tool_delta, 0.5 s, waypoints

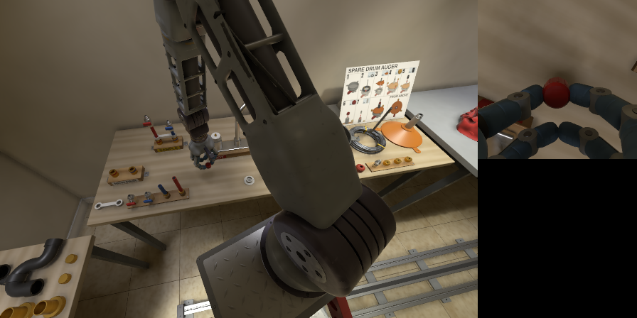R -141 622 445, 0 100 0, -80 0 -60, 18, tips 18 -17 146, 18 17 146, -18 7 142, -18 -6 142. Base. Head -28 54. Camera 721, 0 81 59, 100 0 0

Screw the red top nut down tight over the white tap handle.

R451453430500501453485t500509497i500487495m500498499r500502499 B500500500 E500500
